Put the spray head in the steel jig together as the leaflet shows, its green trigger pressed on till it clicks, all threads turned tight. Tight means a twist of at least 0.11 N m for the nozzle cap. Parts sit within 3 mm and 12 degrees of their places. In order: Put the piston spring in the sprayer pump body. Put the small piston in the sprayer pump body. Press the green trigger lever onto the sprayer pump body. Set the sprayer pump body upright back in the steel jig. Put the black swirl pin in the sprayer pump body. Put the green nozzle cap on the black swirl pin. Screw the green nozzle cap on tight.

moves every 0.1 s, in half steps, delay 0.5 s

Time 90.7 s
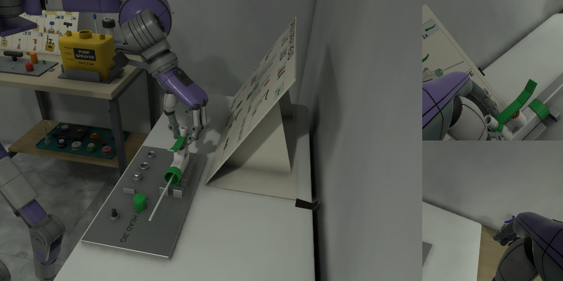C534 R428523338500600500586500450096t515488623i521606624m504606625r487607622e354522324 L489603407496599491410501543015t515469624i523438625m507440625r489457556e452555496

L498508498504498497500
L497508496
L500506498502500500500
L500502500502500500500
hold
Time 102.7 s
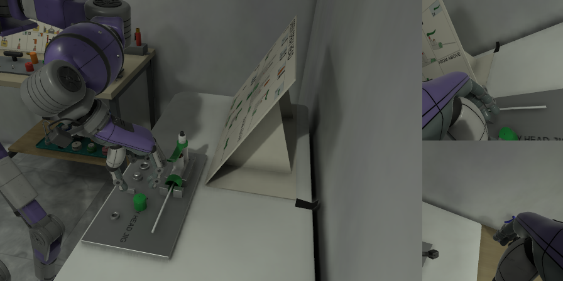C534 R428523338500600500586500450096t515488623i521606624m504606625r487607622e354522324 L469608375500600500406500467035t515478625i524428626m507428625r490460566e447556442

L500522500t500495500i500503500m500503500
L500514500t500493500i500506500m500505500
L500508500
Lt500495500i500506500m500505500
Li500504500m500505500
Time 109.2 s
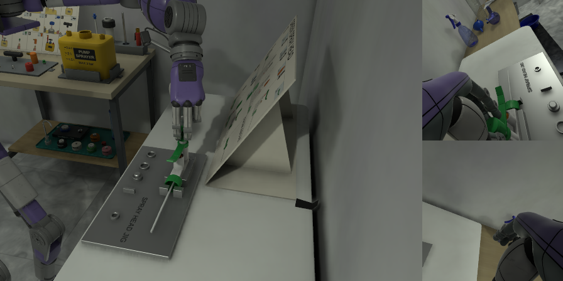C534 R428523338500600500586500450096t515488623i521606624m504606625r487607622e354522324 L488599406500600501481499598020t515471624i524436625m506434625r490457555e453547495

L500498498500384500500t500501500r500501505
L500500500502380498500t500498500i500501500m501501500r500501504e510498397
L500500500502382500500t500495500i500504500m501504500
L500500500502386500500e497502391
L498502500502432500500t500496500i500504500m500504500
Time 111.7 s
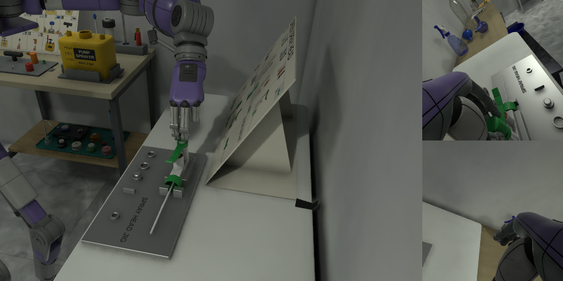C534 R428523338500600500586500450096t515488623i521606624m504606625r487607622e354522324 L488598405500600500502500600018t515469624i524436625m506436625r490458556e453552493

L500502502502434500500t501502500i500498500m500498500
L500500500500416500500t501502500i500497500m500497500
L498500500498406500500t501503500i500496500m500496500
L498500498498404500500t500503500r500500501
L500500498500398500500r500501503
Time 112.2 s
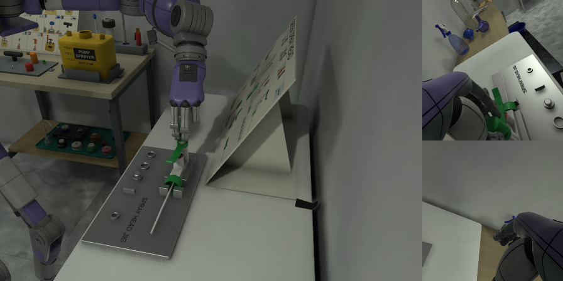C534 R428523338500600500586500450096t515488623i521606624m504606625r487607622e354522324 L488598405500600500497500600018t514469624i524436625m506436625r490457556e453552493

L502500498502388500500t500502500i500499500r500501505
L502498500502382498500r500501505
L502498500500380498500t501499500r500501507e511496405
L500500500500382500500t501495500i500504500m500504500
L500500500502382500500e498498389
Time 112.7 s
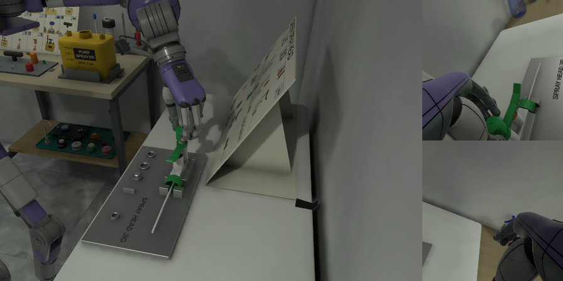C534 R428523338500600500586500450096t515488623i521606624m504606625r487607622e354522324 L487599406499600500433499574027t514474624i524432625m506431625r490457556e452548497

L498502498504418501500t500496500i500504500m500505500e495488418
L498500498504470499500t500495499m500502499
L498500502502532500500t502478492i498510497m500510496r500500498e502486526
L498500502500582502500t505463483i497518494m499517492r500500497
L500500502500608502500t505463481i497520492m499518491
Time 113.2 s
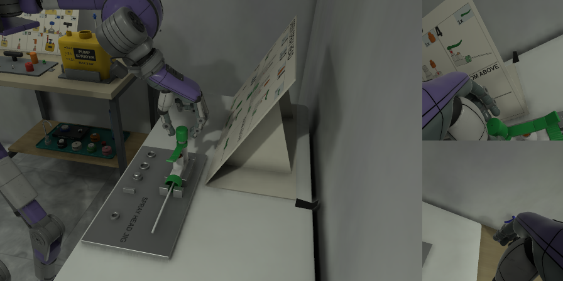C534 R428522338500600500586500450096t515488623i521606624m504606625r487607622e354522324 L488598405500600498402500482027t515474624i524432625m506432625r490459565e455548477

L500502502500618502500t503467484m499518492r500500497
L498500500500618500500t502470487i498518494m500517493r500500497
L498500500498620500500t502475489i498515495m500514494
L500500500498614500500t501479492i498512496m500511496r500500497e488506561
L502502502498600500500t500485495i498508498m500507497
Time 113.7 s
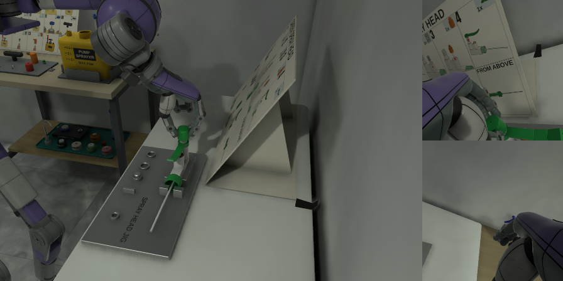C534 R428523338500600500586500450096t515488623i521606624m504606625r487607622e354522324 L488599405500600500404500473016t516467623i523435625m506436624r490459564e455545474

L502500500498594502500t499492498i499505499m500504499r500499497
L502500498498592502500t499495498i499503499m500503499
L502500498498590500500t499496499m500502500r500499498
L500500498498572500500t499497500i500501500m500501500r500500499
L500500500498530500500t500499500i501500500m500501500r500501501
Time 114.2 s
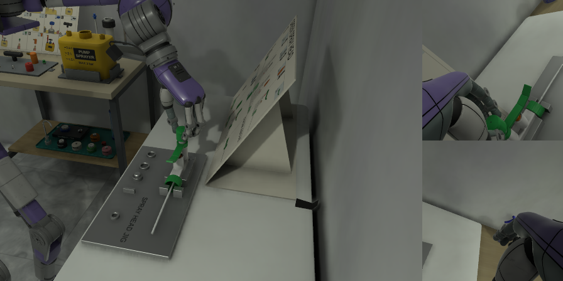C534 R428523338500600500586500450096t515488623i521606624m504606625r487607622e354522324 L487599406500600501427499569016t516467623i524436625m506437625r490459560e453547496

L500500500500480500500t500499500i500499500m500499500
L498502502502440500500t500500499i500498500m500498500
L498500500500418500500t500501499i500497500m500497499
L500500500500410500500t501502500i500497500m500497500
L500498498500404500500t501506500i500496500m500496500r500500503
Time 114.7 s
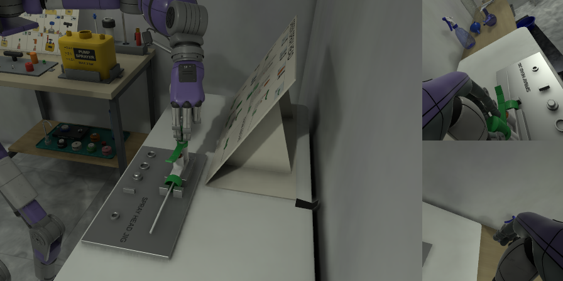C534 R428523338500600500586500450096t515488623i521606624m504606625r487607622e354522324 L488599405500600500495500600019t515470624i523436625m506436625r490458556e453552494

L500500498500400498500t500505500i500498500r500500505
L500500498500388498500r500501506
L500500498500382498500r500500505
L502498498500380500500r500500503
L502500500502378500500t500496500i500504500m500504500r500500502e507500393
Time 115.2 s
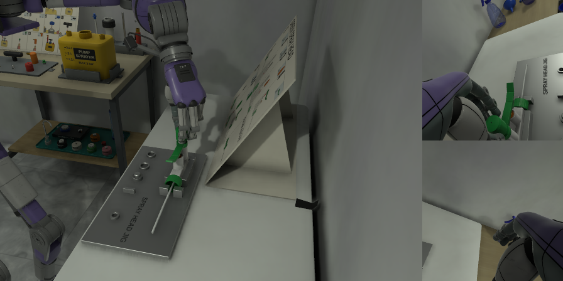C534 R428523338500600500586500450096t515488623i521606624m504606625r487607622e354522324 L488599406499600501449499586023t515471624i524433625m506433625r490459558e452549497

L500500500502380500500
L498500498502406500500i500504500m500504500e495490410
L496500501502460500500t500497500i500503500m500503500
L500498502502518500500e500478514
L500502502502574502500t500502500i499500500m500499500
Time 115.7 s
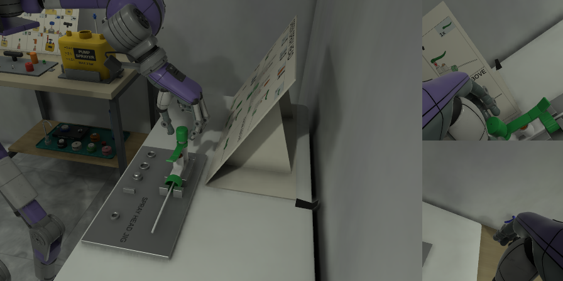C534 R428523338500600500586500450096t515488623i521606624m504606625r487607622e354522324 L488599405499600499400499508031t515476624i524430625m506431625r490460565e455548484

L500502502502606502500t501487496i499507498m500506497r500500499
L498502502500618500500t502474491i498513496m500512495r500500497
L498500500498620500500t504463483i497519493m499518492
L498500500498618500500t504462481i497520492m499519491r500500497
L500500500498616500500t503465482r500500497
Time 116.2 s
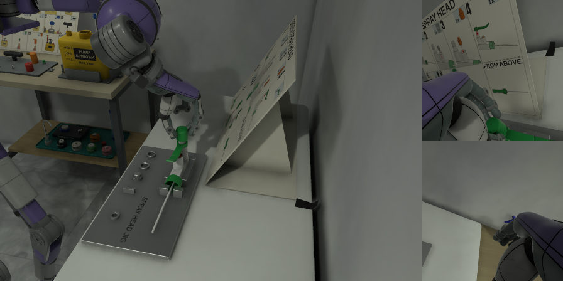C534 R428523337500600500586500450096t515488623i521606624m504606625r487607622e354522324 L488599405500600499413500450021t516472624i524436625m506435625r490460566e455546469

L500500502498606500500t502470486i498518493m501516493r500500497
L502500500498598500500t501475490i498514495m501513495r500500497
L502500500498594500500t500483494i498510497m500509497r500499497e500508500
L502500500498590502500t499489497i498507498m500506498
L500500498498580500500t498495499i499503499m500503499r500499498
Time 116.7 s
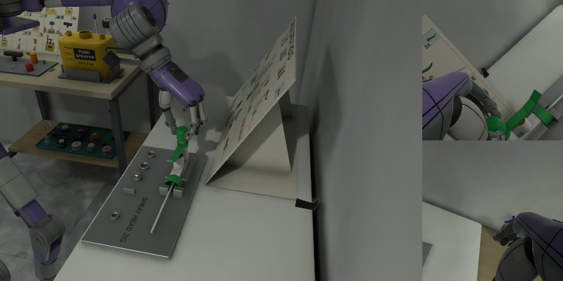C534 R428523338500600500586500450096t515488623i521606624m504606625r487607622e354522324 L487599405500600501413499549015t517468623i523437625m505437624r490460563e453547492

L500500498498548500500t498498499i500502499m500502499r500499498
Lt498496499m500502499
L500500500t499492498i499504499m500503499r500499499
Lt500488497i499506499m500505498
L500500500500498500500t500491498i499504499m500504499
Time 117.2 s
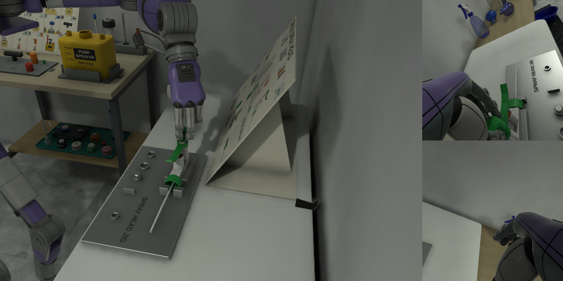C534 R428523338500600500586500450096t515488623i521606624m504606625r487607622e354522324 L488599406500600500481500598016t517469623i524437625m506437625r490459558e452550496

L500500500502488500500t500499500i500501500m500501500
L500500500502472500500t500502500i500499500m500499500r500501500
L500500500500446500500t500502500i500498500m500498500
L500500500500422500500t500502500i500497500m500498500
L498500500500408500500t500502500i500497500m500497500e495492519
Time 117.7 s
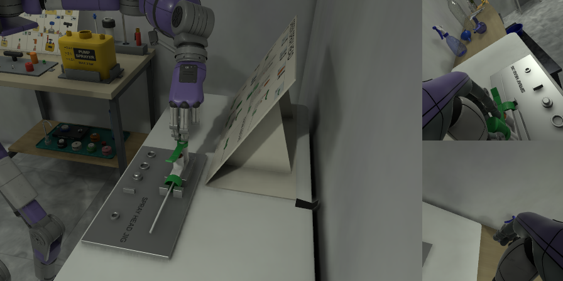C534 R428523338500600500586500450096t515488623i521606624m504606625r487607622e354522324 L488599405500600500502500600018t516470624i523437625m506437625r490458556e453552493

L498500500500404500500t500502500i500497500
L500502500500398500500t500502500i500497500m500497500r500501504
L502500498500392498500t500502500r500501505
L500500498500386498500i500498500r500500507e513494431
L500500498500384500500m500499500r500500506
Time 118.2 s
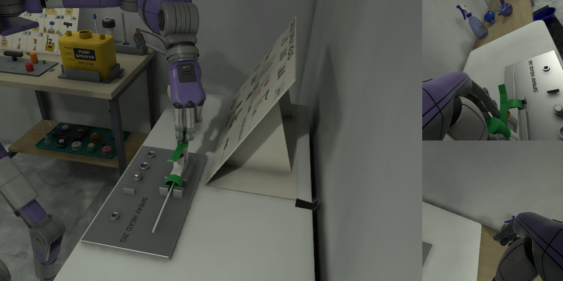C534 R428523338500600500586500450096t515488623i521606624m504606625r487607622e354522324 L488599406499600501467499594022t515472624i524435625m506435625r490458556e452549497

L502498500502380500500t500497500i500503500m500503500r500500505
L500500500502382500500t500496500i500504500m500504500e502502388
L498500498502396500500i500504500m500504500e496490401
L498500500504446499500t500497500i500503500m500503500e496480448
L498500500504508501500t501493499i500503499m500503499r500500499
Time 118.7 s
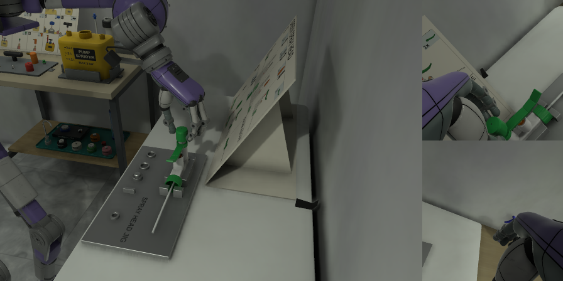C534 R428523338500600500586500450096t515488623i521606624m504606625r487607622e354522324 L487599406499600499405500532029t515475624i524431625m506431625r490459561e454549489

L498500502502564502500t502477493i498511497m500511496r500500497
L498502502500600502500t504463482i497519493m499518491
L500500502500616500500t504463481i497520492m499518491r500500497
L500500500498618500500t503468485i498519493m500517492r500500497
L498500500498618502500t502473488i498517494m501515494r500500497e486504591
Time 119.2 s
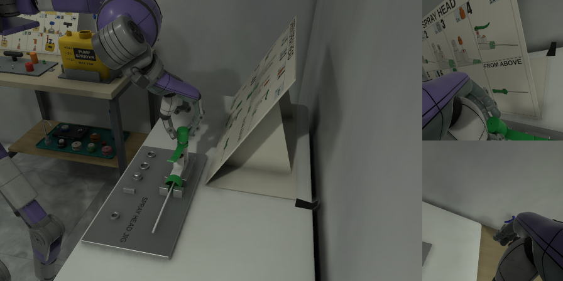C534 R428523337500600500586500450096t515488623i521606624m504606625r487607622e354522324 L488599405501600499414500449021t515471624i524435625m506435625r490459566e455547468

L498502500498616502500t501477491i498514496m501512495r500500497
L500500500498608500500t500483494i498510497m500509497r500500497
L502500500498596500500t499489496i499507498m500506498
L502500500498590500500t499493498i499505499m501504499r500499497
L502500500498592500500t499496499i499503499m501503499
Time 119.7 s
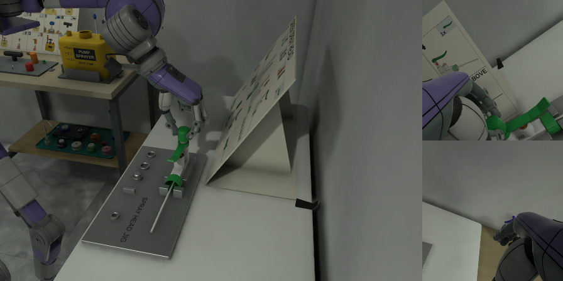C534 R428523338500600500587500450096t515488623i521606624m504606625r487607622e354522324 L488599405500600500403500526015t516466623i524436625m505437624r490459562e454548487

L500500500498584500500t499497499i499502499m500502499r500499499
L500500498498546500500t500498500i500501500m499501500r500500501
L500500498500500500500t500499500i500499500m499500500r500501502
L500500500502454500500t500500499m500498500
L500502502502426500500t500500499i500498500m500497500
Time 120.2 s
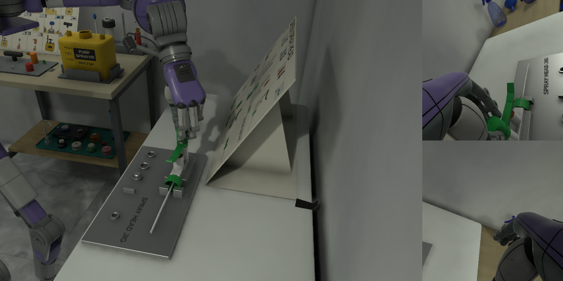C534 R428523338500600500586500450096t515488623i521606624m504606625r487607622e354522324 L488599406500600501455499589017t515468624i524437625m506437625r490459558e452550497

L498502500500412500500t501501500i500497500m500497500
L498500500498404498500t501504500i500495500m500496500r500500501
L500498498498400500500t500505500r500500504
L500498498500392500500t500504500m501498500r500501506
L500500498500384500500
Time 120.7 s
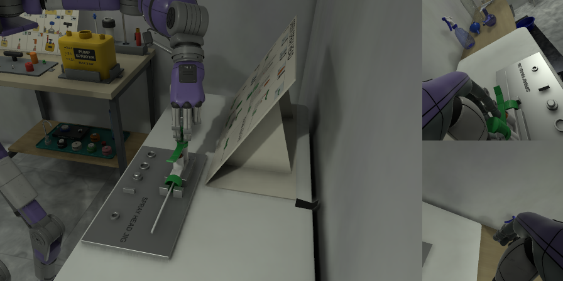C534 R428523338500600500586500450096t515488623i521606624m504606625r487607622e354522324 L488599405500600500491500600020t515471624i524436625m505436625r490459558e453552495

L500500498502380498500r500500503
L502500500502380500500t500498500i500502500m500502500r500500502e510498397
L500500500502382500500t500496500i500504500m500505500
L498500500502392500500i500504500r500500501e497494395
L498502498502438500500i500504500m500504500e496484436
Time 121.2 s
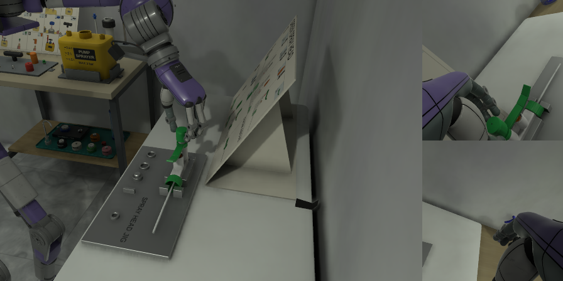C534 R428523338500600500586500450096t515488623i521606624m504606625r487607622e354522324 L488599406499600500422500563029t515475624i524431625m506431625r490460561e453549494

L498500500502496500500t500497500i500503500
L498500502502554502500
L498502502502596502500t501487496i499506498m500507497r500500499
L500500502500616502500t502475491i498512496m499513494r500500497
L500500500498618500500t503468486i497516494m499517492
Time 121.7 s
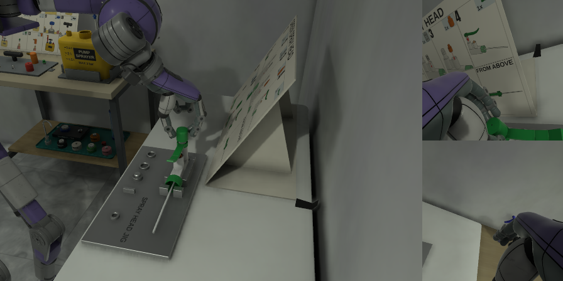C534 R428523338500600500586500450096t515488623i521606624m504606625r487607622e354522324 L488599405500600499410500456024t515473624i524434625m506435625r490460566e455549470

L500500500498618500500t503468486i497517494r500500497e487504593
L498500500498618500500t503467485i497518493m499518492r500500497
L500500500498606500500t502471488i498516494m500516493
L502500502498598500500t501475490i499513495m500513494r500500497
L502500500498592502500t500482494i500510497m501510496
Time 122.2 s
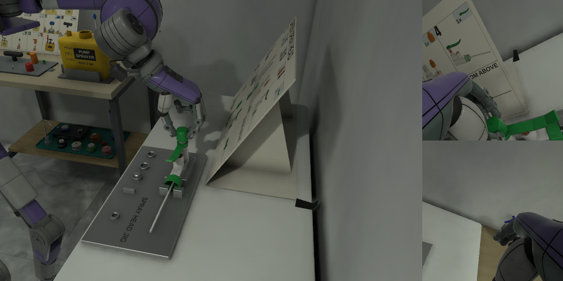C534 R428523338500600500586500450096t515488623i521606624m504606625r487607622e354522324 L488599405500600500400500502017t516469623i524437625m506437625r490460565e455547481

L502500500498590502500t500487496i499507498m500507497r500499497
L500500498498590500500t499491497i499504499m500505498
L500500498498564500500t499494499i499503500m500504499r500499498
L500500498498528500500i499503499r500499499
L500500500t500489497i499505498m500506498
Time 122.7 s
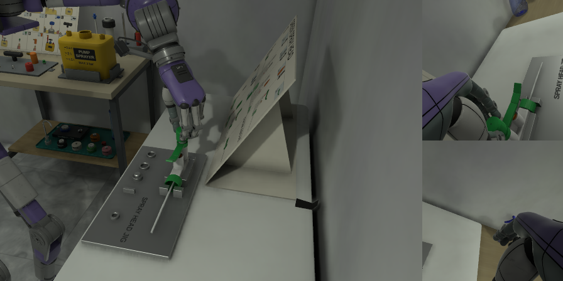C534 R428523338500600500586500450096t515488623i521606624m504606625r487607622e354522324 L487599406500600501439500579016t516469623i523438625m506438625r490460561e452549497

Lt500490497i500504499m500505498r500499499
Li500503499r499499499
L500500500t500489497i499505499m500506498
L500500500502496500500t500493498i499503499m500504498
L500500500502488500500t500499500i500501500m500501500r501500500
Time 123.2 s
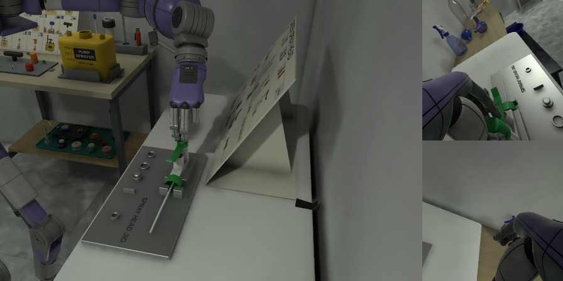C534 R428523338500600500586500450096t515488623i521606624m504606625r487607622e354522324 L488599405500600500501500600018t515471624i524437625m506437625r490459557e453553493

L500500500500470500500t500501500i500499500m500499500
L500500502500442500500t500501500i500498500m500498500
L500500502500420500500t500502500i500497500m500498500
L500500500500408500500t500502500i500497500m500497500
L500500498500404500500t500503500i500496500m500497500
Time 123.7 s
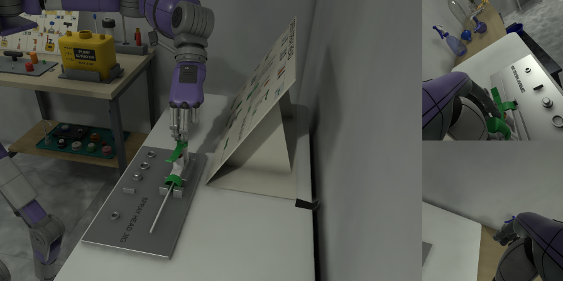C534 R428523338500600500586500450096t515488623i521606624m504606625r487607622e354522324 L488599405500600500501500600018t515470624i524438625m506437625r489457556e453553493

L500500498500398500500m500497500r500501501
L500500498500390498500m500497500r500502505
L500500498500384498500i500499500r500503506
L500500498500380498500i500499500r500502506e513498407
L502498500502382500500t501496500i500504500m500505500r500500506
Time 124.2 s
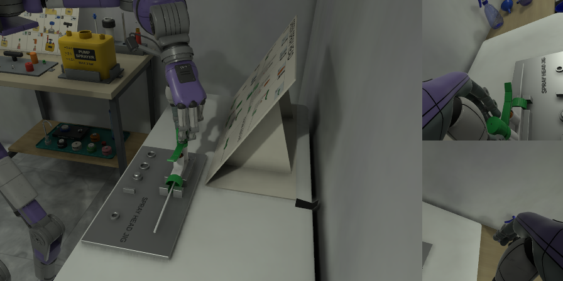C534 R428523338500600500586500450096t515488623i521606624m504606625r487607622e354522324 L488599406500600501459499591023t515473624i524435625m506435625r490457556e452550497

L500498500502382500500
L498500498502400502500i500504500m500505500e496494401
L498502500502452502500t500499500i500501500m500501499e496480452
L500500500502512500500t501483496i499508498m500508497r500500499
L498500502502568500500t504467487i498515495m499516493r500500497
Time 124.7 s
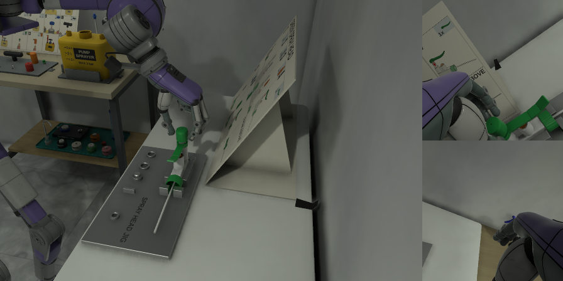C534 R428523338500600500586500450096t515488623i521606624m504606625r487607622e354522324 L488599406500600499400500509029t514475624i524431625m506431625r490460562e455549484

L498502502502602502500t503471488
L498502502500618502500t502474489i498514495r500500497
L498502500498620502500t502476490r500500497
L498500500498622500500t501478491i498512496m500513495e486504591
L500500500498616500500t501480493i498510497m500511496r500500497
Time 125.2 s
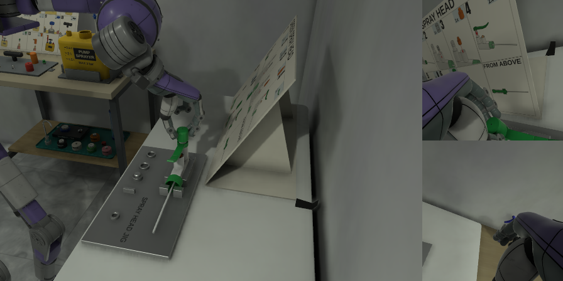C534 R428523337500600500586500450096t515488623i521606624m504606625r487607622e354522324 L488599405500600499411500454019t515470624i524436625m506436625r490460566e455547469

L502500500498604500500t500485495i498508498m500509497
L502500500498594500500t500488497i498506499m500507498r500499497
L502500500498590500500t500492498i499505499m501506498
L502500500498590502500t500493498i499503499m501504498r499499498
L500500498498582500500t500495499i500502499m500503499
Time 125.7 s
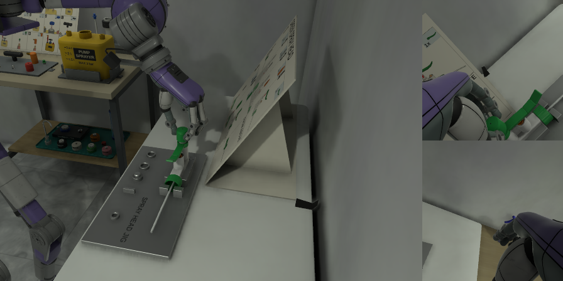C534 R428523338500600500586500450096t515488623i521606624m504606625r487607622e354522324 L487599406500600501412499548016t516468623i524437625m505437625r490460561e453548492

L500500498498542500500t500498500i500501500m499501500r500500501
L500500500500496500500t500499500i500499500m499500500
L500500502502452500500t500500499i500498500m500498500
L500500500502424500500t500501500i500498500m500498500
L498500500500408500500t500502500i500497500m500497500
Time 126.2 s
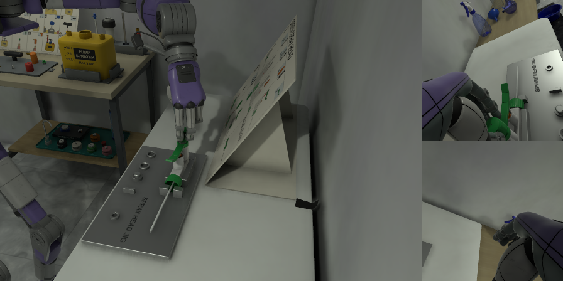C534 R428523338500600500586500450096t515488623i521606624m504606625r487607622e354522324 L488599406500600501479499598018t515470624i523437625m506437625r490459557e452551496

L498500498500404498500t500505500i500495500m500495500r500501502
L500500498500402498500t500504500r500501504
L500500498500392500500r500501506
L500500500500384500500m501499500
L500500498500380498500r500500503
